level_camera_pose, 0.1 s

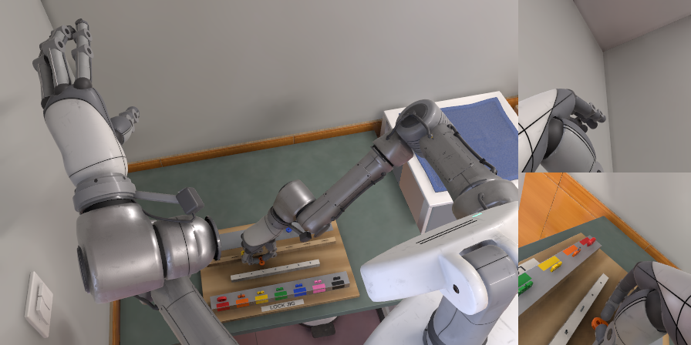R -86 1203 716, 0 100 0, -96 0 -28, 0, tips 18 39 122, 19 63 123, 7 49 69, -11 45 62. L -213 383 493, -4 17 98, 37 92 -14, 104, tips 9 10 133, 25 -112 135, 6 -113 135, -11 -113 131. Base. Camera 1235, -6 76 65, 100 8 0
R479801429500600500404500472000t500500500i500500500m500500500r500500500 L447596373496517598537592486104t500500500i500500500m500500500r500500500 B500500500

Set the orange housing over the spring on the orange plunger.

R479798429500600500401500483000t500503499i501496498
